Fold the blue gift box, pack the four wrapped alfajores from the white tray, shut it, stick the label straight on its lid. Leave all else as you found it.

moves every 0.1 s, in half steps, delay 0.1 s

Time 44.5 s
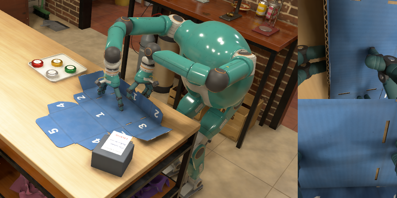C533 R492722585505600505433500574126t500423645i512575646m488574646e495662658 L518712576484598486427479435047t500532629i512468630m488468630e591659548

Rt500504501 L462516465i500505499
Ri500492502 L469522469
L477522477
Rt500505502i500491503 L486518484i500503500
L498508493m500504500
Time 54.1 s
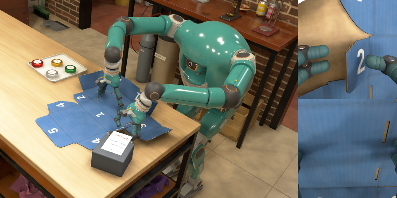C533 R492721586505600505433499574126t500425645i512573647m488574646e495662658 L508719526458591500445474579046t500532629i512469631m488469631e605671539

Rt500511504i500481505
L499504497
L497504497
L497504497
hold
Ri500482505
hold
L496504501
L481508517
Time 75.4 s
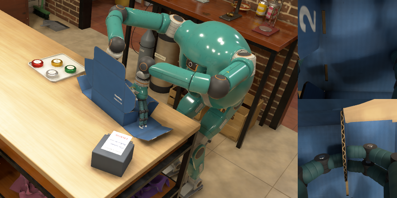C533 R479718593478595480433500575000t500490629i512505629m488505631e486656679 L518722562488598487435502576126t500575646i512426646m488427647e594665545

L501478498t500496501
R502510501503500497500 L500484500498500499500t500500499
Lt500503498m500499500
Lt500504498
Ri500487494m500485488 Lt500503499
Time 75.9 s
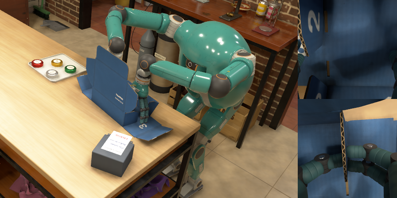C533 R479718593479596480434500575000t500490629i512505629m488505631e486656679 L518719562488599488435501576126t500573646i512426646m488426647e595663545

hold
L501494496t500493500i500507500m500507500
L507478492t500488500i500513500m500512500
L512464490t500488500i500512500m500511500
L514460490502500501500t500491500i500511500m500510500
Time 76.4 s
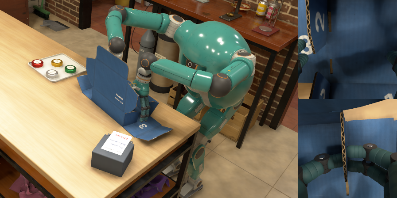C533 R479718593479596480434500575000t500490629i512505629m488505631e486656679 L520714561488598488435502576109t500564646i512438647m488437647e596661544

L513460492504500501500t500493500i500512500m500511500
L514460497508500501500t500495500i500512500m500511500
L513462500512500502500t500495500i500512500m500510500
Ri500487494m500484487 L511466504513500505500t500494500i500512495m500511498
L511472506515500505500t500493500i500512491m500511494
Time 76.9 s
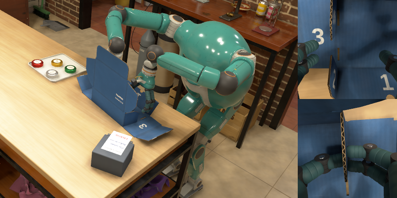C533 R479718593479596480434500575000t500490629i512505629m488505631e486656679 L523704561486599494435495576086t500555646i512453647m488451647e600658542

L507476509516500504500t500491500i500513485m500512489
L505478508516500504500t500491497i500511488m500512486
L505480508515500505500t500491493i500509493m500511489
L507482509515500505500t500491490i500503498m500508494e515494493
L507482511516500504500t500488487i500503500m500502499
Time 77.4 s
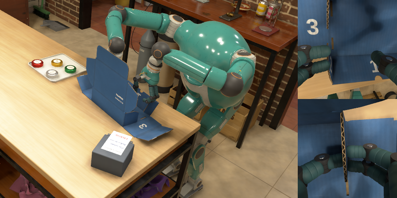C533 R480718593479596480434500575000t500490629i512505630m488505631e486656679 L525697564481598509436480574051t500540640i512472631m488471631e606657539

L508486513515500505500t500489490i500502500m500503500
L512494515513500505500t500492494m500502500
L515502516512500502500t500498502i500503499m500503499
L518518519510500502500t500507505i500501500m500501500
L517526517t500501499
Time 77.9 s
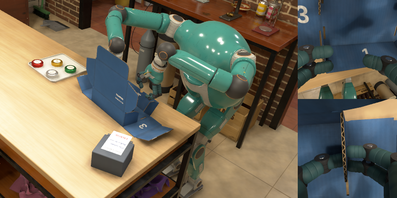C533 R480718593479596480434500575000t500490629i512505630m488505631e486656679 L528696568477595520437470572038t500530632i512475630m488474630e610658538

L509516510i500499500
Rt500515489i500488495m500483486 Lt500496496
Lt500498499
Lt500497500
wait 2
L498502499
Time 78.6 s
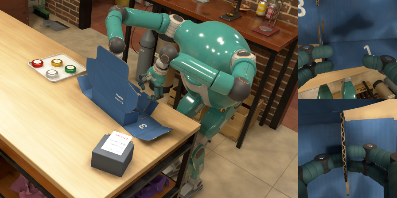C533 R480718593479596480433500575000t500490629i512505630m488505631e486656679 L530699570477595521437469571036t500527630i512474630m488474631e612660537

hold
L498500499
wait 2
L501510498
L501518498499500502500
L499522497
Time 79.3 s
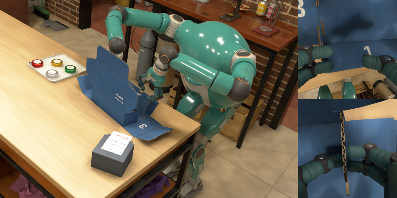C533 R480718593479596480433500575000t500490629i512505630m488505631e486656679 L530701570477595521437469571036t500527630i512474630m488474631e612661536

Rt500515490m500483485 L497520497
L486518493
L473516486
L468518484m500498501
L468520484m500496502
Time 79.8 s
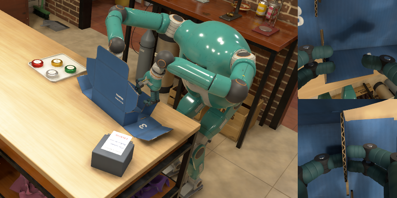C533 R480718593479596480433500575000t500490629i512505630m488505631e486656679 L525704567477595521437469571035t500527630i512474630m488477629e609663537

L469522485
L471524485m500495503
L474528484m500495503
L476530485m500495503
L484528492m500495503
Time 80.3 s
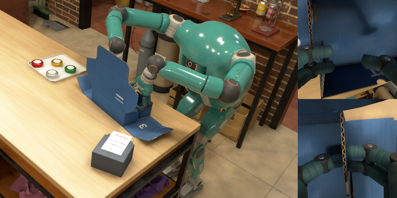C533 R480718593479596480433500575000t500490629i512505630m488505631e486656679 L518709563477595521437469572035t500527630i512474630m488475630e604665539

L492522499m500495503
L496520501m500494503
Rm500483484
Li500499501m500493504
hold
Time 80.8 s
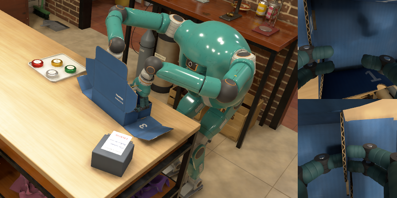C533 R480718593479596480433500575000t500490629i512505630m488505631e486656679 L516710563477595519437470571035t500527630i512475630m488476629e602666540

Rt500512493i500491496m500486489 Lm500493504
Rt500504498i500497499m500495497
Rt500499500i500501500m500501500 Li500498502m500492505
Rt500498500i500502500m500502500
Rt500497500i500503500m500503500
Rt500496500i500504500m500504500 Lm500492504
Rt500487500i500514500m500514500 Lm500492504
Rt500488501i500515500m500515500
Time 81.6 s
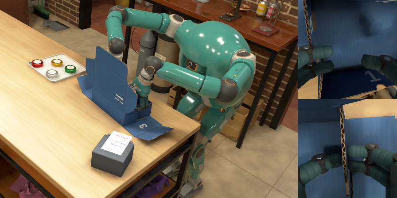C533 R480719593479596481433500574004t500487629i512508630m488508631e486656679 L516709563477595519437470572035t500527630i512475631m488474631e602665541

Rt500492501
hold
hold
Li500498501
Rt500501499
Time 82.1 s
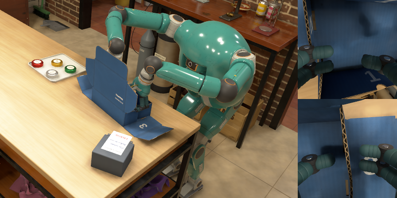C533 R480719593479596481433500574031t500475630i512523630m488523631e486656679 L516709563477595519437470572036t500527630i512475631m488474631e602665541

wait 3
Li500497501
hold
R500494500
R508462507
R515430518
R505424534496498492500e497460544
R487442548493496485500
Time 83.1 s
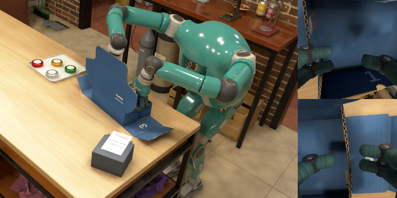C533 R482709596480596481433501574030t500476629i512523630m488523631e485650684 L516709563477595519437470572036t500527630i512474631m488474631e602665541

R461470560489494477500
R446496566487494472500 Li500499502
R438506567486494469500
R440510566486494469500
R441522564486494469500 Li500498501
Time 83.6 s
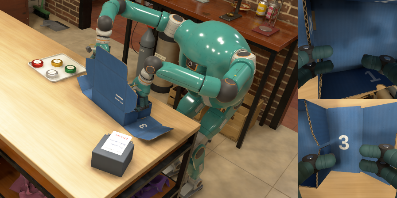C533 R471704613503595469432525569030t500476629i512523630m488523631e483654706 L516709563477595519437470572036t500527630i512474631m488474631e602665541

R445536557485494471500
R466550535489496479500
R488558509492496487500
R509552488 Lm500493503
R516538478
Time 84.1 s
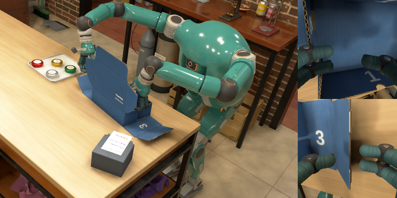C533 R462715622524589460436545562030t500476629i512523630m488523631e482662713 L516709563477595519437470572036t500527630i512474631m488474631e602665541

R512520483 L501522498
hold
hold
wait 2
R499502497501500498500t500505500i500495500m500495499
hold
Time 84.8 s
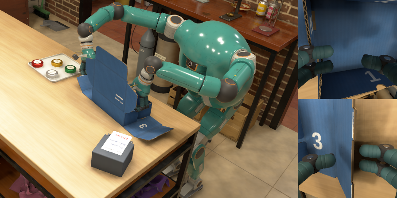C533 R465719620523589460436545562030t500476629i512523630m488523631e482663712 L516709563477595519437470572036t500527630i512474631m488474631e602665541

Ri500495500m500495500 Li500497501
Rt500502500i500495500m500495500
Rt500502500i500495500m500495500
Rt500502500i500495500m500495500 Lm500494503
Rt500503500i500495500m500495500
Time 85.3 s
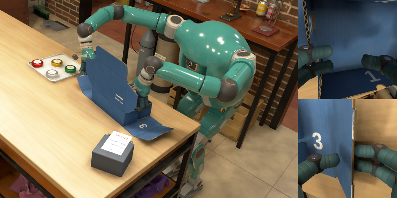C533 R465719619524589460436545562015t500482629i512515630m488514630e482663711 L516709563477595519437470572036t500527630i512474631m488474631e602665541

R501498498502502501500t500504500i500495500m500495500e499488496
R508476490512502509500t500504500i500495500m500495500
R514452479521502518500t500504500i500495500m500495500
R521444471525504524500t500504500i500499500m500495500 Li500498501
R524446468527504525500t500504500i500501500m500495500
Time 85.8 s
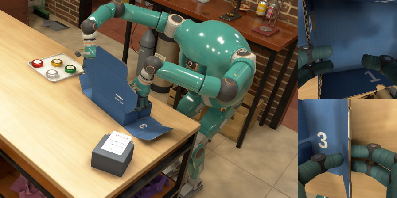C533 R467712617515594469434533568004t500487629i512509631m488508631e482658708 L516709563477595519437470572036t500527630i512474630m488474631e602665541

R530452464527504525500t500504500m500500499
R532458458527504525500t500505500m500500499 Li500499502
R535464457527504525500t500503497i500496498m500495497
R536470453527502525500t500506494i500492495m500489494
R539478452526502522500t500510492i500489494m500485492
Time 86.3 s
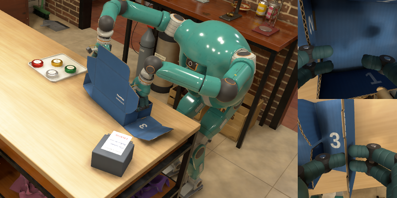C533 R476699607490599496433496574001t500490630i512508630m488509631e486647685 L516709563477595519437470572036t500527630i512474631m488474630e602665541

R539484450526504522500t500511492i500491495e539474404
R542492449525504524500i500492496e548478398
R542498447525504524500e554488398
R542508447526504522500e561498397
R539516452524504521500e566498405 Li500496502
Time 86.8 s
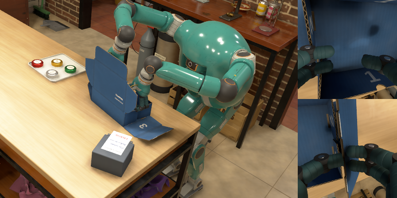C533 R487696596468592521440463571001t500489630i512507629m488509631e499642658 L516709563477595519437470572035t500527630i512476631m488474631e602665541

R524514468514502514500
R507510486t500513490 Li500495501
hold
Lm500495503
Li500496502
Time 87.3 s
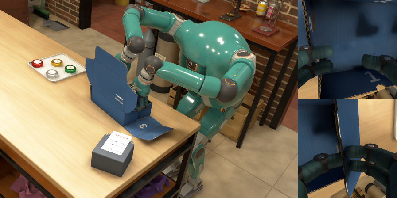C533 R490697592462588528444454569002t500489630i512506629m488509631e505642651 L516709563477595519437470572036t500527630i512474630m488474631e602665541

R494510500497502497500t500510493i500495498m500489495
R477502517488500487500t500504497i500498499m500496498
R459494538477498477500t500499500i500501500m500501500
R444496554470498472500t500498500i500502500m500502500
R442506560470498472500t500496500i500503500m500504500
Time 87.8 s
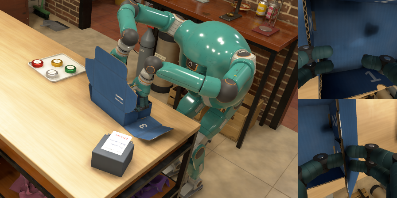C533 R484696599473595515438471573003t500488630i512508630m488509631e495641666 L516709563477595519437470572036t500527630i512474630m488474631e602665541

R445518559472496473500t500495500i500505500m500505500 Li500496503
R451518553473496475500t500489500i500512501m500512500
R460492539471496481500t500488499i500516500m500514499 Lm500495502
R470462523468496488500i500513500 Li500497503
R467464514467496499500i500508500
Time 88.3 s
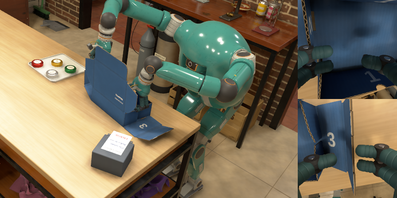C533 R472694611491599487432504574031t500475630i512523630m488523631e486644693 L516709563477595519437470572036t500527630i512474631m488474631e602665541

R458482510466494505500
R450496508466494507500
R451500506468496506500
R470502502482498504500 Li500496502
hold
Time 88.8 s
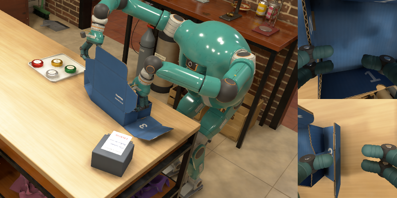C533 R462691612488591461429519568036t500473629i512526630m488526630e484647707 L516709563477595519437470572036t500527630i512474631m488474631e602665541

R499502497
R498502499500500500500
hold
R496504499 Li500496501
R485512501493496502500
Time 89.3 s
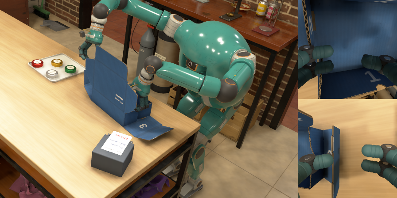C533 R461691612487591460429520567036t500473629i512526630m488526630e484648709 L516709563477595519437470572036t500527630i512474631m488474631e602665541

R473522505484494503500
R467528509480494501500
R469530508480492501500
R479538499477490500500 Li500497502
R491546490474488497500
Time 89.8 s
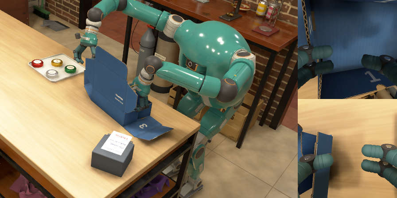C533 R455698613490582444424530558036t500473629i512526630m488526630e484654718 L516709563477595519437470572036t500527630i512474631m488474631e602665541

R498552489474486490500 Lm500494502
R503550486476484485500e497534509
R515538476481484482500e494532494
R529524462481484482500e492532480 Li500498502m500495502
R535516455479482482500
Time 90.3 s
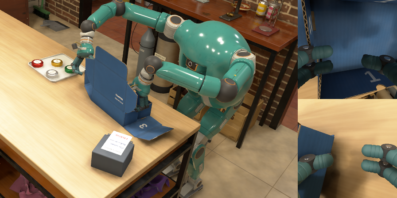C533 R458708607508569428422550538036t500473629i512526630m488526630e483663719 L516709563477595519437470572036t500527630i512474631m488474631e602665541

R533508457480482480500
R532498458481484482500
R531488460484486486500
R531486460
R531488460497498497500 Li500496502
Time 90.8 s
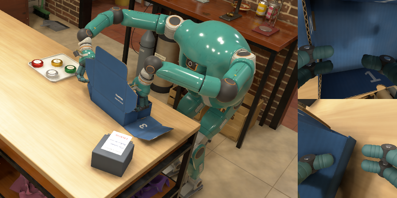C533 R467707597527555421426565520036t500473629i512526630m488526630e482671712 L516709563477595519437470572036t500527630i512475630m488474630e602665541

R533492461 Lm500496502
R533500461
R531506462
R527512467
R516512478
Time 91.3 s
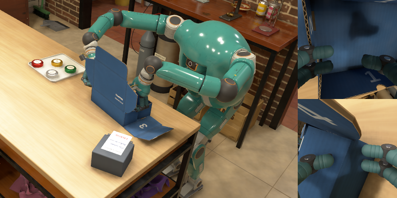C533 R476706587527554420427565519035t500474629i512526630m488526630e481671706 L516709563477595519437470572036t500527630i512475630m488474630e602665541

R509510488t500498501 Li500495503
R501508496
hold
Ri500500501m500500501 Lm500496503
Rt500500501
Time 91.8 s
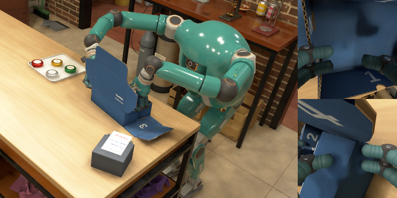C533 R477707586527554420426565519037t500472629i512526630m488526630e481671706 L516709563477595519437470572036t500527630i512474631m488474630e602665541

R501506496504502501500t500503500i500498500m500498500e500488500
R503514497512508509500t500504499i500497499e499470496 Li500496502
R505524498520514516500e502452494
R504528499524518521500
R504528499524520521500i500499500m500498500
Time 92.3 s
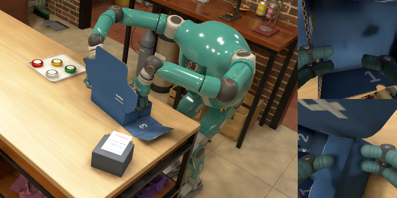C533 R477710586514565425423554533033t500475628i512524630m488525630e482662704 L516709563477595519437470572036t500527630i512474631m488475631e602665541

R504528501524520521500i500499500
R501526504524520521500t500502500
R499522504523520523500t500503500i500498500m500498500 Lm500495502
R499520504523520525500t500504500i500497500
R499518504521522525500t500505499m500497499 Li500496501
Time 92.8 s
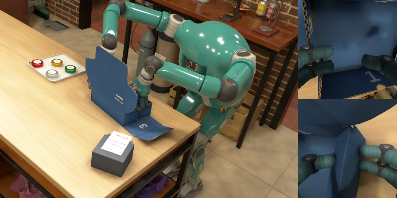C533 R478715587489578439422531554030t500476629i512523630m488523630e483653698 L516709563477595519437470572036t500527630i512474631m488475631e602665541

R497514503521522525500t500505498i500497499m500497499e512474455
R497510503522520523500t500505498i500497499m500496499 Lm500494502
R494510504520518520500t500505498i500497499
R494510506516514514500t500506499i500497500m500497500 Li500497502
Rt500506499i500497499m500497499
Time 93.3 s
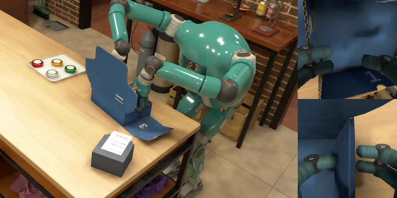C533 R478717589462582458430504571022t500479627i512518629m488518629e487646684 L516709563477595519437470572036t500527630i512473630m488474630e602666540

Rt500507499i500497499m500497499
R498502499500500500500t500508498i500496499m500496499 L498502499500500500500i500498502
Ri500496499m500496499
Rt500508497i500495499m500495499 Lm500496502
Rt500508496i500494498m500494498 Li500501500m500498501
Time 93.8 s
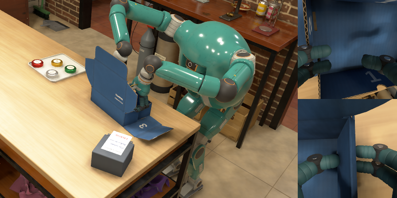C533 R477717589461582459430503572017t500482628i512516628m488516629e487646683 L516709563477596518437471572039t500527630i512472632m488471632e601665541

Rt500509496i500494498m500493498 Li500502499m500499501
R498502499t500510496i500493498 Lm500500501
Rt500511495i500493498m500493497 Li500502499
Rt500511494i500492497m500492496 L500506500m500501500
R497504501499500497500t500512494i500491497m500491497 L501514498504500499500
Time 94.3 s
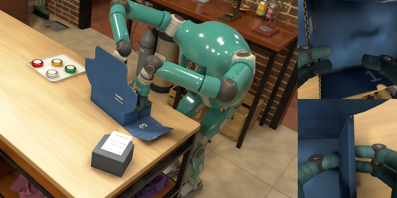C533 R477717589461582459430503572014t500484629i512515629m488515629e487646683 L516709563477595519437471572037t500527630i512474631m488472632e601665541

R495508502t500512493m500490496 L503524499506500500500
R496508505502502501500t500513492i500490496 L503526499m500500501
R496508505507506505500t500514492m500490496
R496508505t500515491i500491496 Lm500497502
Li500496503m500496502
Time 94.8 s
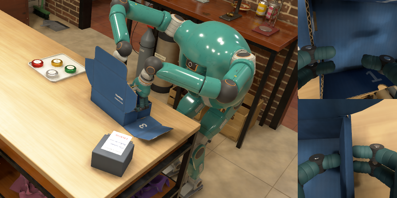C533 R477718589460583461432501573011t500485629i512512629m488512629e487646683 L516710563476595519437470572033t500527630i512478629m488477630e602666540

Rt500515490i500491496m500490495 Li500495503m500495502
Li500494504
Rt500516489i500491495 Lm500494503
Li500493504
Li500493504
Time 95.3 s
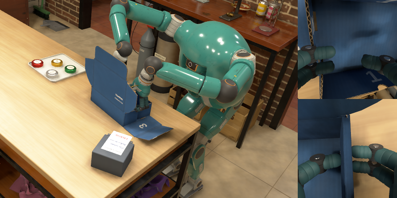C533 R477718590460583461432501573010t500485629i512512628m488512629e487646683 L516709563477595519437470572034t500527630i512477630m488475630e602666540

Rt500517488i500490495m500489495 L500524500i500492504m500494503
hold
Rt500519487i500488495m500488494 L500522500t500497500i500498503m500499502
L504508501t500496499i500501500m500501500
L508488503t500493497i500504498m500505498
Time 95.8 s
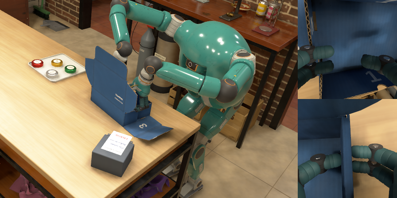C533 R477718590460583461432501573008t500486629i512511629m488511629e487646683 L516709563477595519437470572032t500525630i512476631m488475631e602666540

L526470492506500502500t500491496i500507497m500507497
L547460477506500506500
L558480453505500508500t500504503i500498502m500498502
L560502434504500508500t500507503
L560514424504500508500i500496502
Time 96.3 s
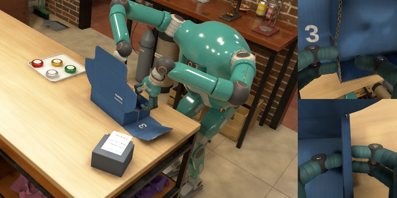C533 R477718590459583461432501573008t500487629i512511629m488511629e487646683 L528704554472593522438465570026t500522629i512479630m488478630e616665535

L560516424505500508500
L560518424505500508500
L560518424504500506500
L556528427504500508500e565502496
L552540434504500508500
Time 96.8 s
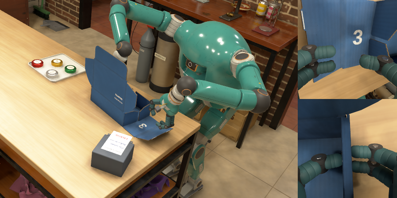C533 R477718590459583461432501573007t500487629i512511629m488511629e487646683 L543708536466591526441458569030t500524629i512477631m488477631e633667532

L534552459502500505500
L508554490502500505500
L486546514
L479532524
L485516518
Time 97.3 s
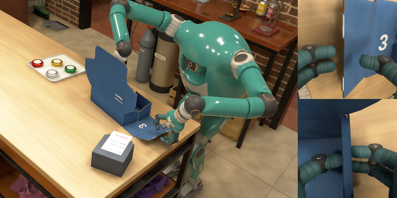C533 R477718590459583461432501573007t500487629i512511629m488511629e487646683 L546721531462588528443454568030t500524629i512477631m488477631e640672532

L494504506
hold
Rt500518485m500489495
Lt500495500i500503500m500504500
L501500498498500499500t500494500i500505500m500505500
L501498496i500505500m500505500
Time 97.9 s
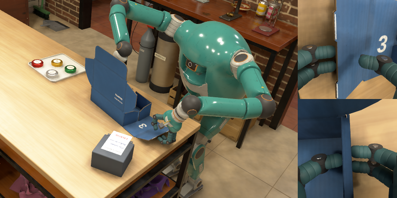C533 R477718590459583461432501573007t500487629i512511629m488511629e487646683 L545721532462588527443455568024t500521629i512480631m488480631e640672532

Lt500497500i500505500m500505500
Li500505500m500505500
Lt500498500i500505500m500505500
Lt500497500i500505500m500505500
Lt500496500i500505500m500505500
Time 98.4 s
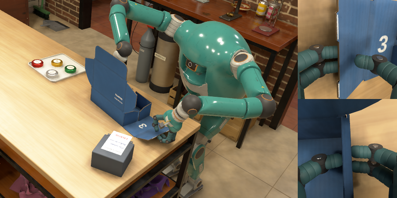C533 R477718590459583461432501573007t500487629i512511629m488511629e487646683 L546721532462589527443455569014t500517629i512486631m488486631e640672532

L499498502498500499500t500496500i500505500m500505500
L493474508489500490500t500496500i500505500m500505500
L483446517479498482500t500501500i500501500m500505500
L473434527474498478500t500499499i500502499m500501499
L469438531473496475500t500495497i500505497m500504497
